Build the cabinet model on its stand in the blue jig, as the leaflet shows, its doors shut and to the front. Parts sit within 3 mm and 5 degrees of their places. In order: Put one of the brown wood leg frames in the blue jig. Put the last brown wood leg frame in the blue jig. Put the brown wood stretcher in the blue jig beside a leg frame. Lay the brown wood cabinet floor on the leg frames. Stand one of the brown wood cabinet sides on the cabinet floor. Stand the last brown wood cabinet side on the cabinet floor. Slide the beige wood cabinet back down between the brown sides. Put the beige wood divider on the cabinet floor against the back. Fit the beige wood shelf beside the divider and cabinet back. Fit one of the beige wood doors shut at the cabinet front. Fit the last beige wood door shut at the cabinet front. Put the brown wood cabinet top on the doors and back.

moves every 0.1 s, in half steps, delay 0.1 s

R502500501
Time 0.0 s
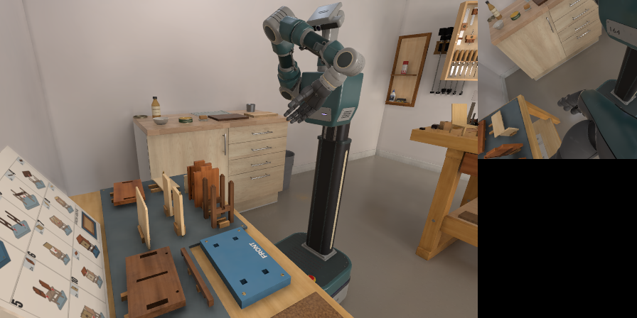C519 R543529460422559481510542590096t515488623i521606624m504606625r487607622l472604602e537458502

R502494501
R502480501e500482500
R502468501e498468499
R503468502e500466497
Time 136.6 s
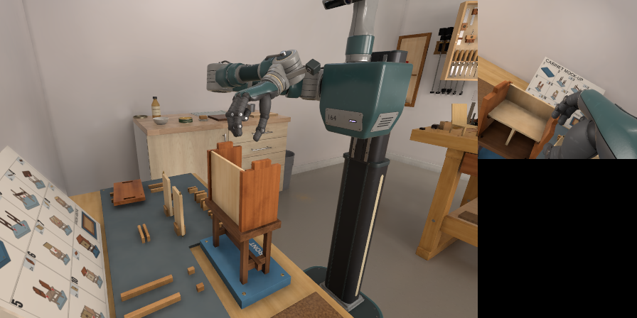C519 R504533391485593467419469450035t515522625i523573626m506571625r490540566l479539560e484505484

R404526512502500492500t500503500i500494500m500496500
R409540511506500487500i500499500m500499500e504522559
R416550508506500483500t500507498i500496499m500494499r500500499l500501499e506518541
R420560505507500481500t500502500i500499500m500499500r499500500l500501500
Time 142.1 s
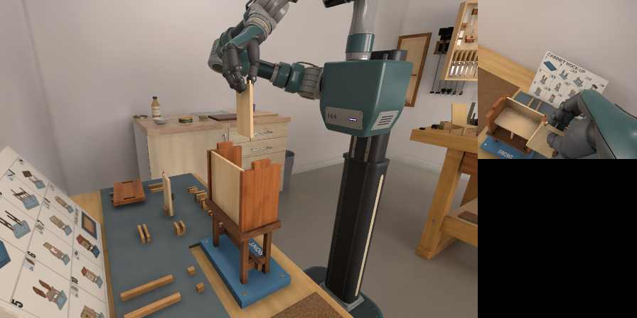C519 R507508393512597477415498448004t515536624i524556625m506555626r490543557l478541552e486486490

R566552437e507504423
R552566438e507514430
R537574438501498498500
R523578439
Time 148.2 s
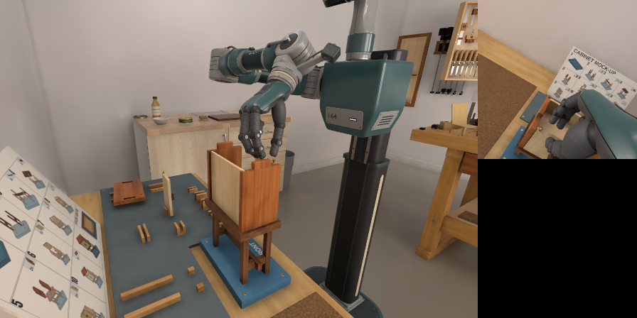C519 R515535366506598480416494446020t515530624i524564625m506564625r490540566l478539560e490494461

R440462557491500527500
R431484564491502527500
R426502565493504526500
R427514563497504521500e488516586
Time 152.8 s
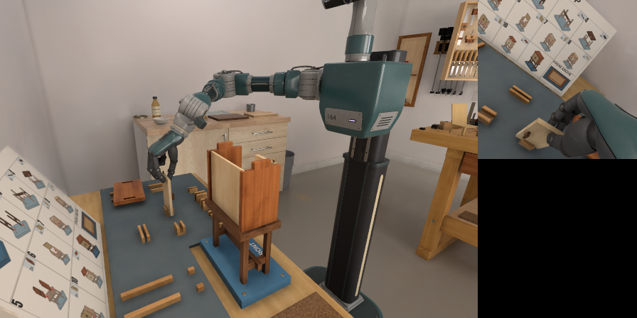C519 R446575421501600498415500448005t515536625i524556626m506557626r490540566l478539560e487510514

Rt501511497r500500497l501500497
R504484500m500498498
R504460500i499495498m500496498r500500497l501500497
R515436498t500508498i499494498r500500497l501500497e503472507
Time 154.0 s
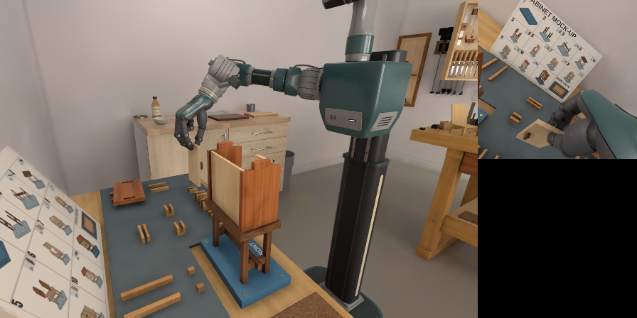C519 R472547416500600498415499448004t515538625i524556626m507557625r491541558l479540553e487498513

R588456462
R589460458
R587464452
R584470446e502466415
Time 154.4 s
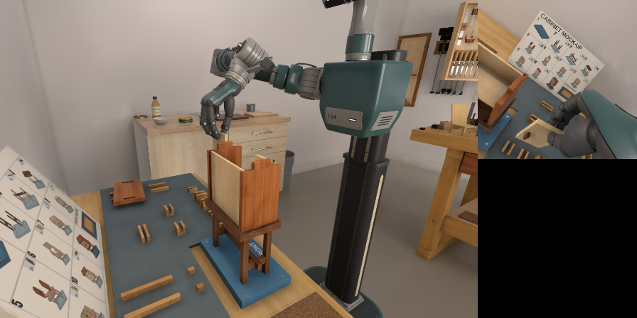C519 R491537408500600498415499448004t515538625i524556625m507557625r490542557l478541552e486491501

R579478435e506466408
R568490426t502508498r500501500e511476404
R552506422e513492405
R528520430e509508426
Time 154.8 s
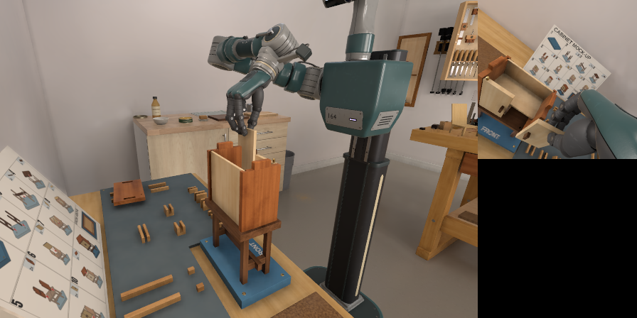C519 R507532394501600498415500448004t515538625i524556625m507557625r490542557l478541552e488484481

R503526453e504516458
R493520477e500514484
R495508492
hold
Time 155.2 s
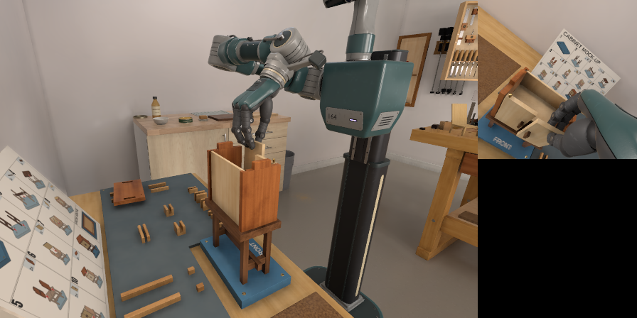C519 R509537383501600499415500448004t515537625i524556625m507557625r490542557l478541552e489485469

hold
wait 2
R503500499
R504502498
hold
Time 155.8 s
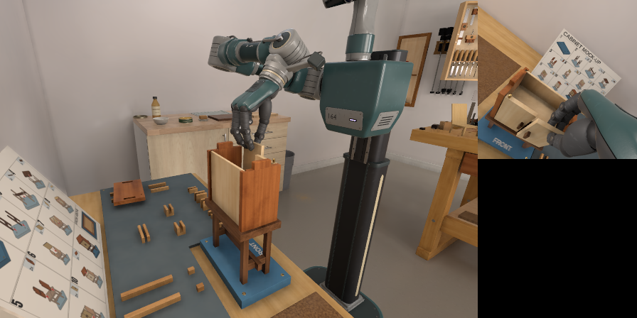C519 R509537383501600498415500448004t515537625i524556625m507557625r490542557l478541552e489486469

hold
hold
R498500499500502500500
R495500497501504498500
R494502494501506498500
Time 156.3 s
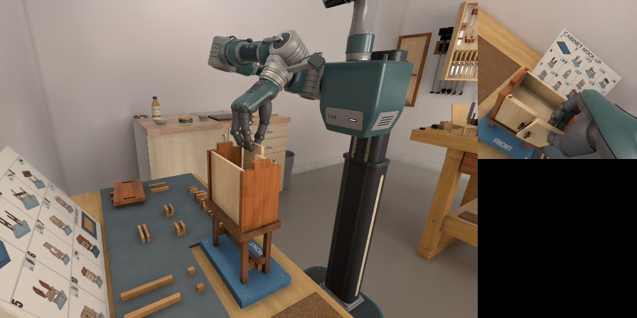C519 R509538383501600498414500448004t515537625i524556625m507557625r490542557l478541552e489486469

R494502494501506498500
R494502494501506498500
R495502497500506500500
R499500497500504500500
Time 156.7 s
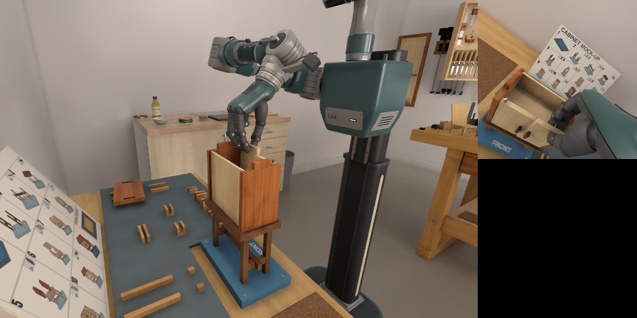C519 R507538382503600499412502452004t515537625i524556625m507557625r490542557l478541552e489487468

hold
R503498499
hold
hold
hold
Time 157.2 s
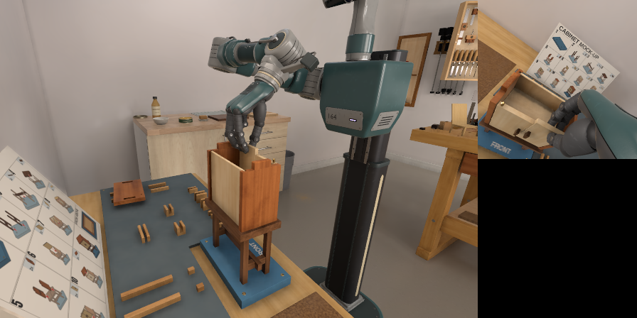C519 R506538382503600499411502454004t515537625i524556625m507557625r490542557l478541552e489487468

R503504499
R503506499
R504506500
R504506500
Rt502509497i499496499
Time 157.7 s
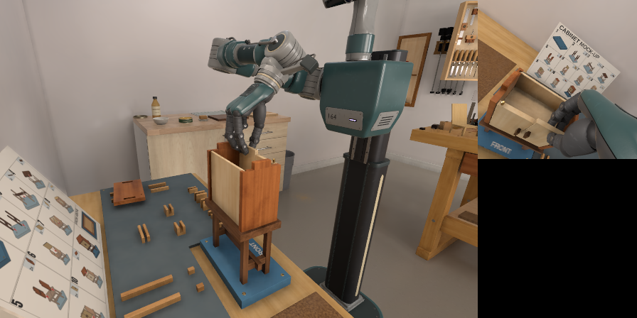C519 R506540382503600499411502454004t515537625i524556625m507557625r490542557l478541552e489487468

hold
hold
R503504499
R503510499
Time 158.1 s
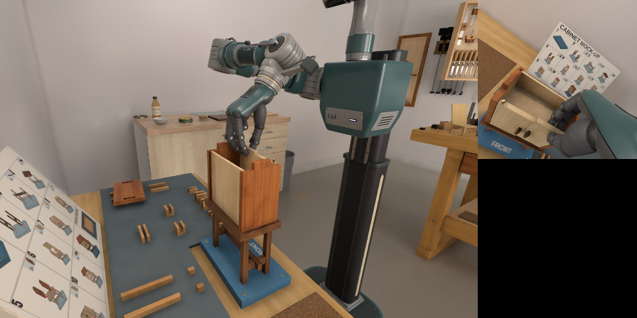C519 R507540382503600499411502454004t516538625i525556626m507557625r490542557l478541552e489488468

hold
R503502499
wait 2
Rt501504499i499498499m500498499
Rt500501500i500499500m500499500
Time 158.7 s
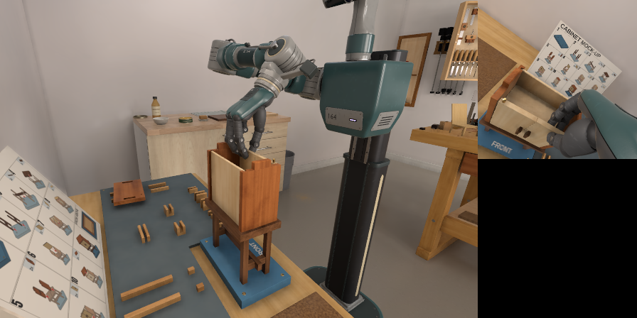C519 R506542382503600499411502454004t516538625i525556626m507557625r490542557l478541552e489488467

Rt500499500i500501500m500501500
Rt500499500i500502500m500502500
Rt500498500i500503500m500503500
Rt500497500i500503500m500503500
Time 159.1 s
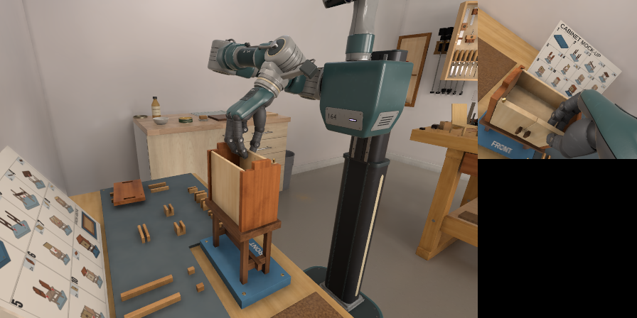C519 R506542382503600499411502454008t516536625i524558626m507559625r490542557l478541552e489488468

Rt500494500i500506500m500505500r500499502l500499502
Rt500495499i499504499m500503500r500498504l500499504
Rr500497504l500499503
Rr500499505
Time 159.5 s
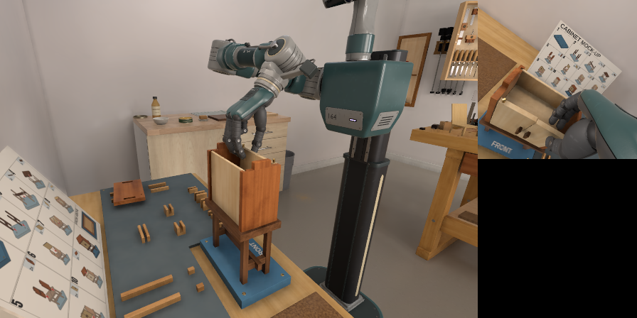C519 R506542382503600499411502454018t515531625i524563625m507563625r490541560l478540555e489488468

Rr500500504l501500502
hold
Rr500500502
Rl500500502
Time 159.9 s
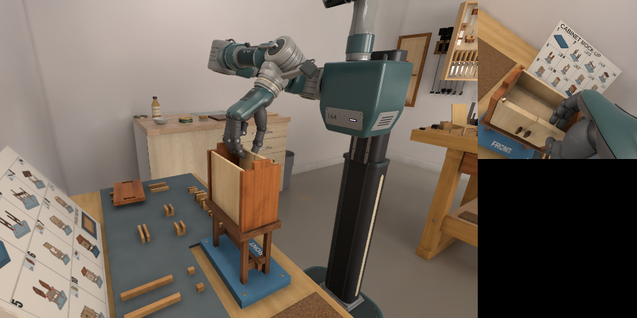C519 R506542382503600499411502454018t515530624i524563625m507563625r490540565l479540557e489488467

Rr500500501
hold
hold
Rl501499501
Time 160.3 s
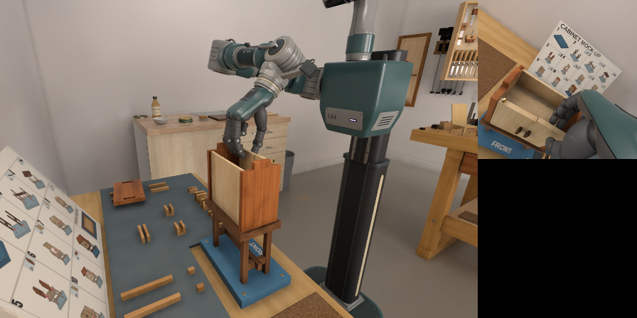C519 R506542382503600499411502454018t515530624i524563625m507563625r490540566l478540559e489488467

hold
hold
R503494499t500499500i500501500m500502500
R503472499t500493500i500507500m500507500
R499446502t500488500i500512500m500512500
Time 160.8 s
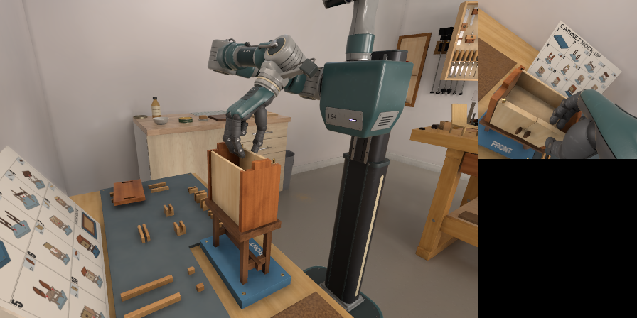C519 R506541382503600499411502454020t515529624i524564625m507564625r490540566l479539560e489488467

R479436515495500504500t500484500i500516500m500516500e501470533
R454442530492500509500t500482500i500518500m500517500e494474560
R432468547489500510500t500482500i500518500m500518500
R418498555487500513500t500481500i500517500m500518500
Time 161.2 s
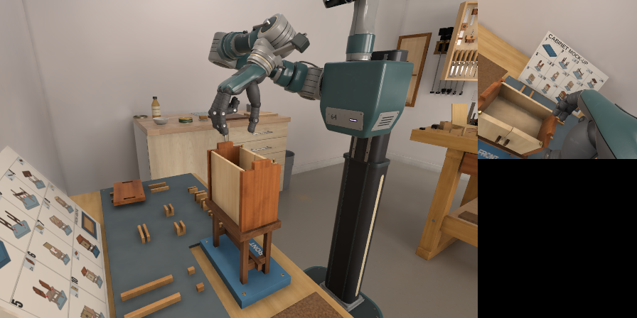C519 R499528386498600495411496454058t515511624i524584625m507583625r490540566l479539560e489483475

R414520558486500515500t500482499i500517500m500518500
R418528555486500515500t500486499i500512500m499514500
R420534555486500515500i500507499e499540595
R422536556486500515500i500503499e505540592
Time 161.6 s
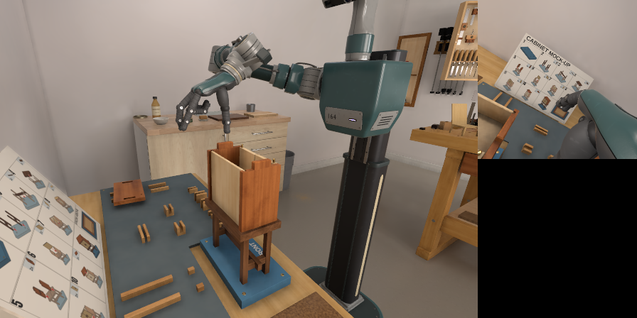C519 R479533398488598485413482455096t515489623i524604625m506604626r490540566l479539560e486490495

R422538556487500513500m500501500e510544592
R420542555487500511500e516544586
R420544555489500507500e519542577
R423544554492500505500e520534564
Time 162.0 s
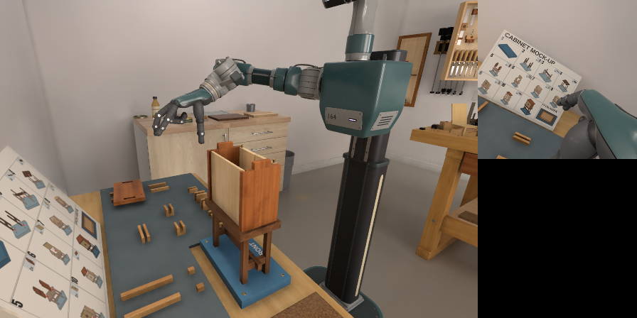C519 R461542410480595475415471457096t515488623i524605624m506606626r490540566l479539560e488498514

R421546553495500501500e520528556
R421546553495500497500e518524544
R421548553497500493500e515516530
R422550551499500490500e509512517
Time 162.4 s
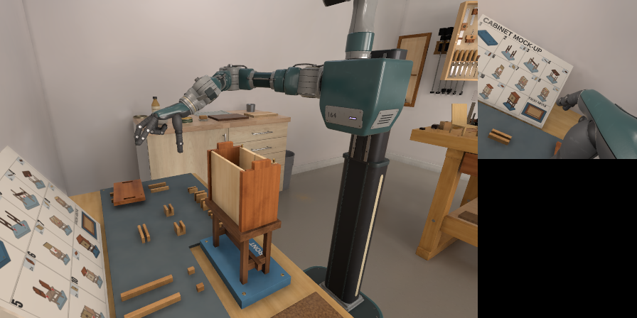C519 R443552422481594471415470458096t515488623i524605624m506606626r490540566l479539560e492505526

R422550551503500488500e505508508
R424552552505500484500
R426554549505500484500
R426556549506500483500
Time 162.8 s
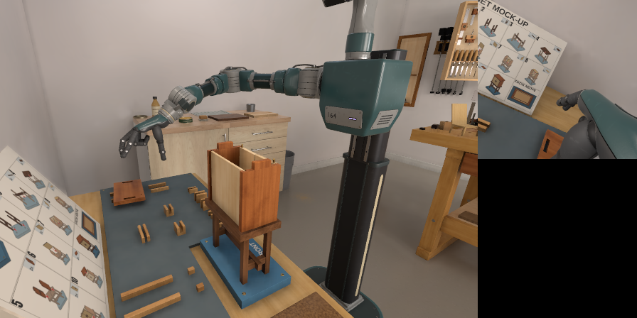C519 R426564434492596473412480457096t515488623i524605624m506606626r490540566l479539560e493506528

R429560548506500483500
R430562546505500484500
R437566542504500486500
R449568534504500489500
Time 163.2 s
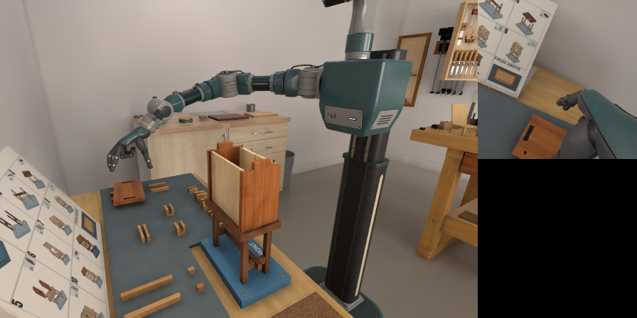C519 R410578444505597477410494456096t515488623i524605624m506606626r490540566l479539560e489510521

R469558524504500493500
R488544512502502497500
R500522504
hold
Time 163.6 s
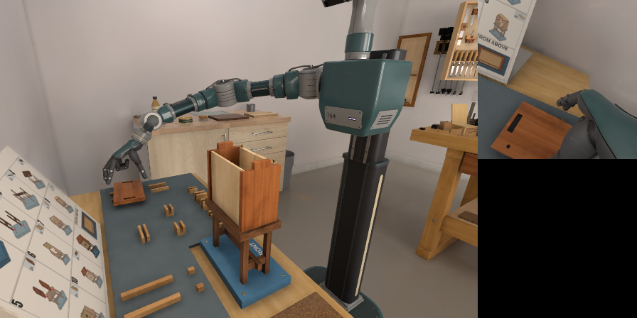C519 R403590449510597479410500456096t515488623i524605624m506606626r490540566l479539560e487519512

hold
R503498499
R503498499
R503508499500498500500
R503526499
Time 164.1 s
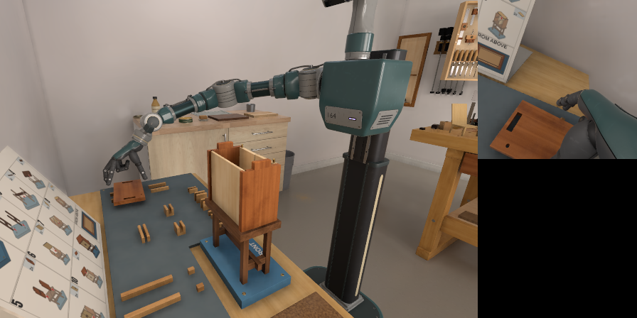C519 R403590449510597479410499457096t515488623i524605624m506606626r490540566l479539560e487520512

R503540502500498500500e496524479
R503542502
R503528499
R505512499
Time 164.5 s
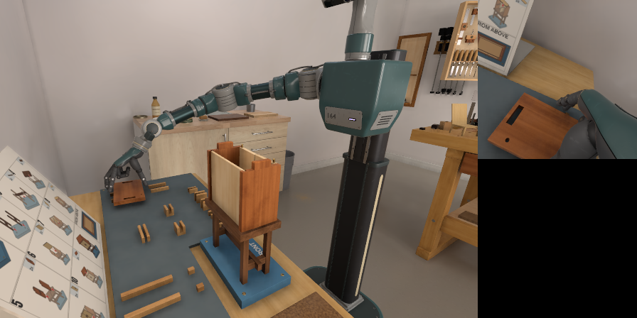C519 R403598449510597479411500455096t515488623i524605624m506606626r490540566l479539560e487524509

hold
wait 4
R504496500
hold
hold
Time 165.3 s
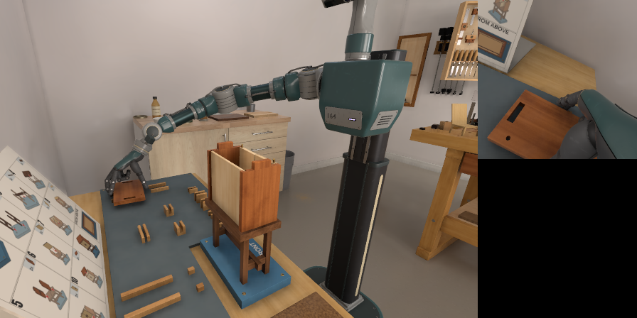C519 R403599449510597479411500455096t515488623i524605624m506606626r490540566l479539560e487525509

R504496498
hold
Rt500507501i500497501m500497500
Rt500509501i500495501m500495500
Rt500508501i500495501
Rt500501501i500501500m500496500
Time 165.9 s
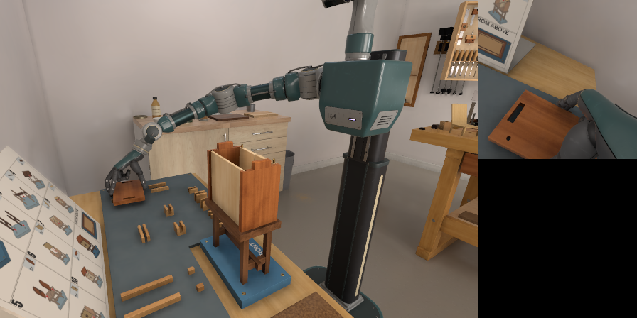C519 R403599449510597479411500455094t515493624i524602626m506603626r490540566l479539560e487525509

Rm500496500
Ri500503499m500496500
Rt500507501i500499500m500499500
Rt500515502i500495501m500495500r500501498l500501498
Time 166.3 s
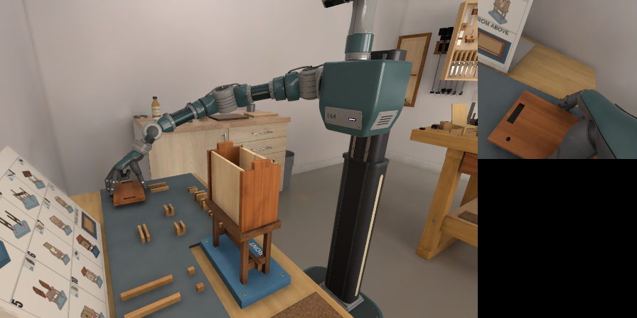C519 R403599449510597479411500455095t515492624i524602626m506601625r490540566l479539560e487525509

Rt500524502i500492502m500490500r500500497l501500497
Rt500525502i499492502m500489500l501500497
R505494499i499491502m500488500r500500497l501500497
R507470497r500500497
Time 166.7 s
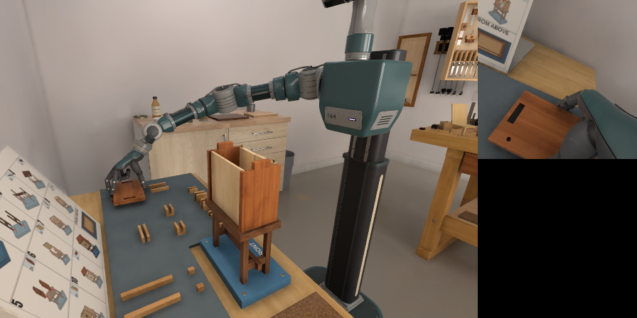C519 R403599449510597479411499455091t515494624i524601626m506600625r490540563l479539557e487525509

R512442491t501524502r500500497l500500498
R533424473r500500497l500500498
R551418454500498500500
R559418445r500501497l500501498e500444516
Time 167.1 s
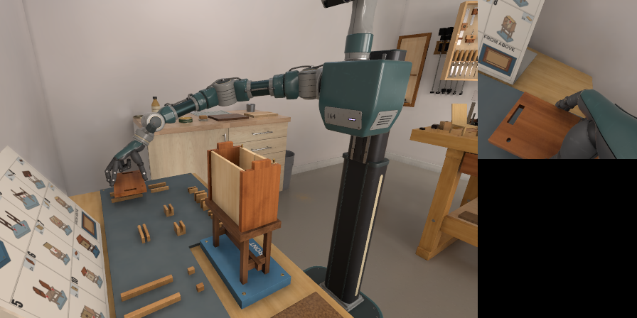C519 R407587445510597479411499455091t515494624i523600626m506600625r490540560l479539554e487518513

R561422441
R564426441498498499500
R566428442r500501499l500501499
R567428440500498500500
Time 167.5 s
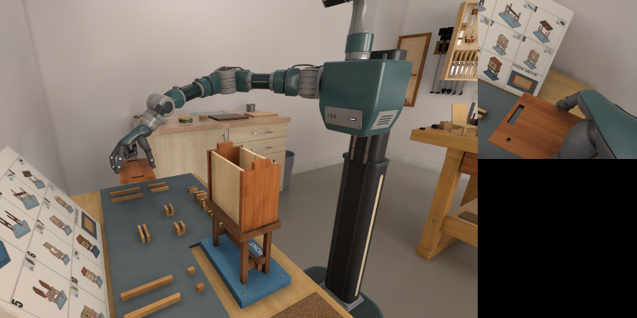C519 R420571432510597478411499454091t515494624i523600626m506600625r490541558l479540552e488507517

R568430438e498464487
R569432436501496498500r499501499l500501499e496464479
R569432436e498468480
R569434436e497468475
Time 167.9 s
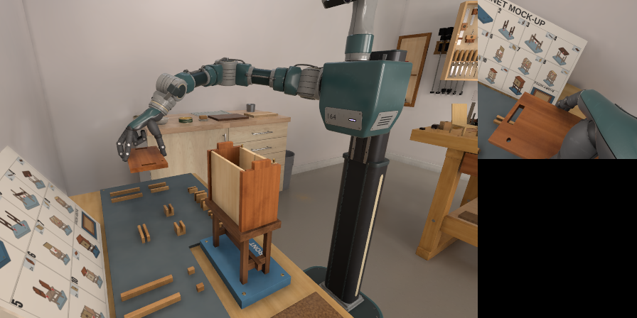C519 R435556419511597479412500452091t515494624i523600626m506600625r490542557l478542551e488499515

R570438437500498500500e497468470
R572438436500496500500e497468466
R572440436e498468461
R574442435500498500500e498468457
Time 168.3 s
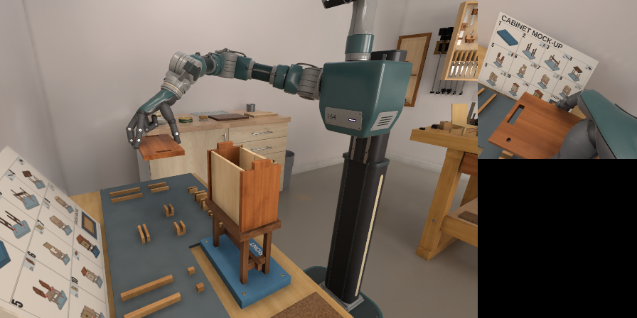C519 R450542405511597479413499451091t515494624i523600626m506600625r490542556l478542551e487491509

R574444435500496500500e499468451
R574446435e503464448
R577450434e505464445
R581454432501498498500e507468439
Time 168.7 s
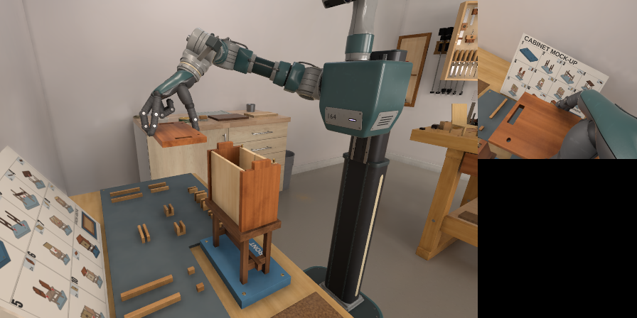C519 R465531391511597479414499450091t515494624i523600626m506600625r490542556l478542551e488483498

R581458432e510468436
R584466431500498500500e514470431
R584476431500496500500e516474430
R583496433
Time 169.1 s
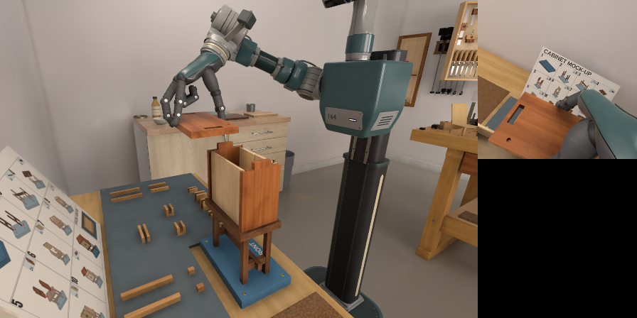C519 R483522376512597480414500448091t515494624i523600626m506600625r490542556l478542551e490476484

R576514441
R552532461
R525538482
R508526498497498501500
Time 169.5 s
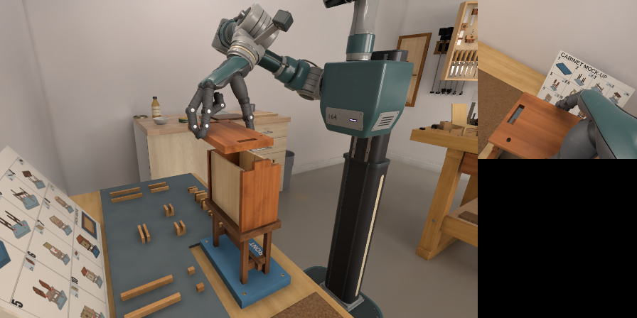C519 R496527365513597480415500447091t515494624i523600626m506600625r490542556l478542551e493474470

hold
R504500500500500500500
R504498498
hold
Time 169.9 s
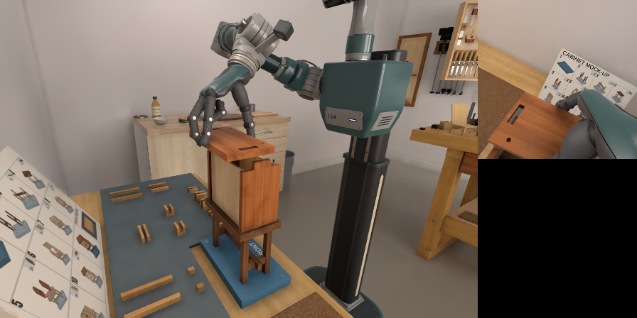C519 R497529365513597479415500447091t515494624i523600626m506600625r490542556l478542551e493476469

R504500500
R516504508498500499500
R528510515496502500500e498496511
R532512517494502499500e499496513
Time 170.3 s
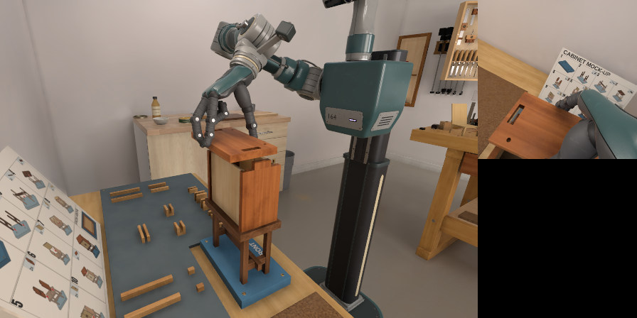C519 R498530366513597479415500447091t515494624i523600626m506600625r490542556l478542551e493476470

R530510516496502500500
R519506511498502499500
hold
hold
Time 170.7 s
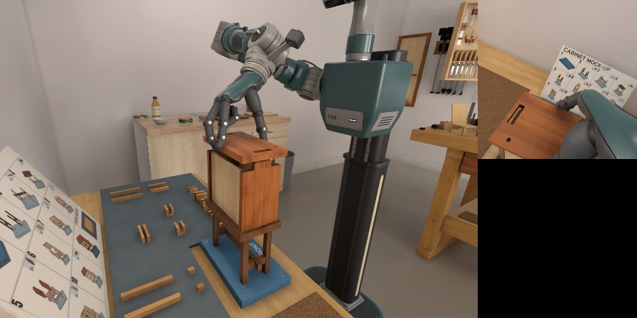C519 R503532369513596475414499449091t515494624i523600626m506600625r490542556l478542551e492475472

hold
hold
Rt502524502i500493502m500488501r500501499
R503500499
hold
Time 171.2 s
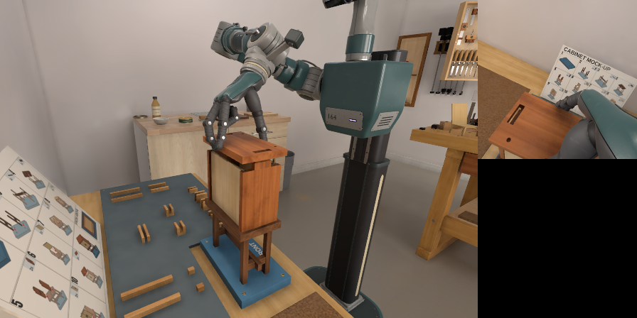C519 R503532369514596476414499449091t515494624i523600626m506600625r490542556l478542551e492475472

hold
hold
R504500500505498503500
R504500500509498505500
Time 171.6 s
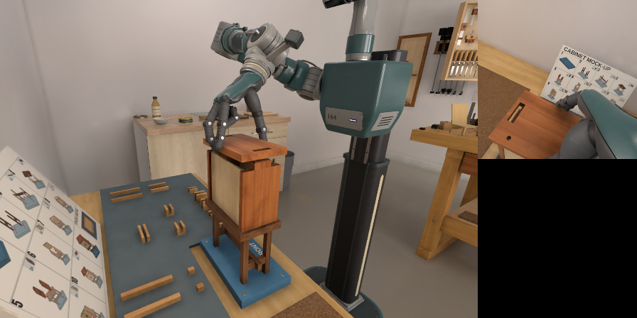C519 R503532369514596476414499449091t516495624i524601626m506600626r490543556l478542551e492475472

Rt500523502i500491502m500487500
R503500499
hold
hold
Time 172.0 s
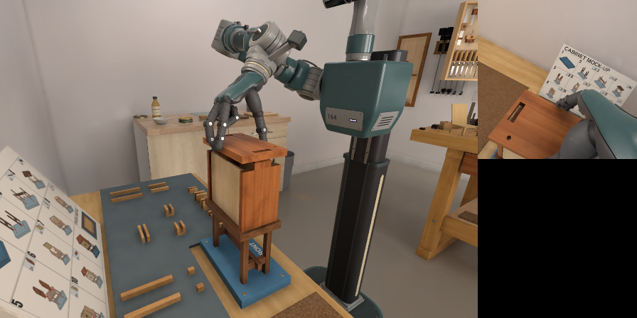C519 R503532369512597479415499448091t516495624i524601626m506600626r490543556l478542551e493475471

R504500500
R504502500
R503504499
R503506499
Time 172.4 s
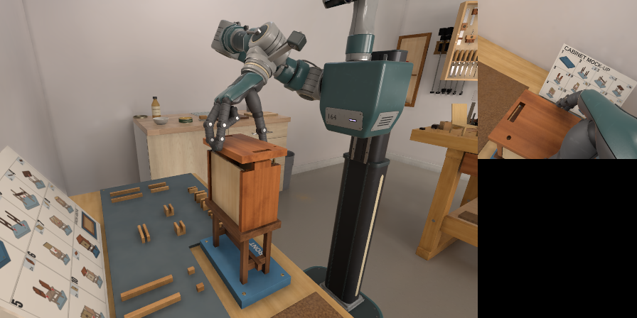C519 R503533369512597479415499448091t516495624i524601626m506600626r490543556l478542551e493475471

R503510499
R503512499
R503514499
R504514500t499522502
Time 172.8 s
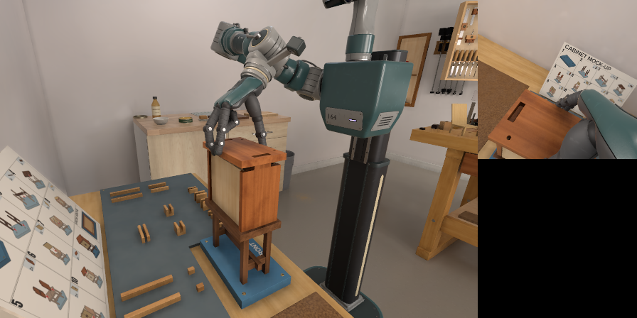C519 R503535369512597479415499448091t516495624i524601626m506600626r490543556l478542551e492476471

hold
R503502499
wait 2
Rt499517502i500494502m500490501
Rt500506501i500498500m500497500
Rt500499500i500501500m500501500
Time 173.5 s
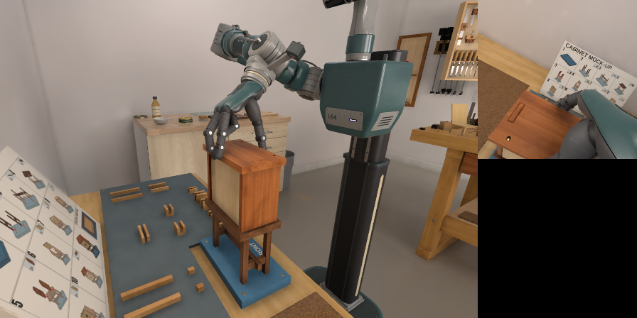C519 R503537369512597479415499448091t515494624i524601626m506600626r490543556l478542551e492477470

Rt500499500i500501500m500501500
R503502499t500499500i500502500m500502500
Rt500498500m500502500
Rt500497499m500503500
